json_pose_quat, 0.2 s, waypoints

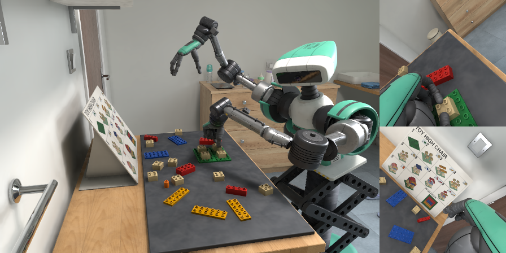R 538 -277 316, 0 -1 -100, 100 0 0, 96, tips 15 -12 123, 21 106 124, 4 106 125, -13 107 122, -28 104 102. L 484 -80 38, 0 -1 -100, 20 98 -1, 8, tips 17 -31 107, 18 -62 108, 7 -45 63, -10 -43 56, -22 -42 51. Base. Camera 979 949 513, -33 -89 -32, -94 35 -1
{"right": {"position": [0.538, -0.277, 0.316], "rotation": [0.003, 0.706, 0.709, -0.002], "gripper": 0.096, "thumb": [0.015, -0.012, 0.123], "index": [0.021, 0.106, 0.124], "middle": [0.004, 0.106, 0.125], "ring": [-0.013, 0.107, 0.122], "little": [-0.028, 0.104, 0.102]}, "left": {"position": [0.484, -0.080, 0.038], "rotation": [0.001, 0.102, 0.995, -0.003], "gripper": 0.008, "thumb": [0.017, -0.031, 0.107], "index": [0.018, -0.062, 0.108], "middle": [0.007, -0.045, 0.063], "ring": [-0.010, -0.043, 0.056], "little": [-0.022, -0.042, 0.051]}, "base": [0.000, 0.000, 0.000]}

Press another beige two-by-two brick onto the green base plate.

{"right": {"position": [0.539, -0.277, 0.315], "rotation": [0.000, 0.707, 0.707, -0.001]}, "left": {"position": [0.484, -0.080, 0.019], "rotation": [-0.001, 0.102, 0.995, 0.022], "gripper": 0.000, "thumb": [0.019, -0.044, 0.101], "index": [0.020, -0.051, 0.102], "middle": [0.007, -0.044, 0.063], "ring": [-0.011, -0.043, 0.055], "little": [-0.021, -0.042, 0.051]}}
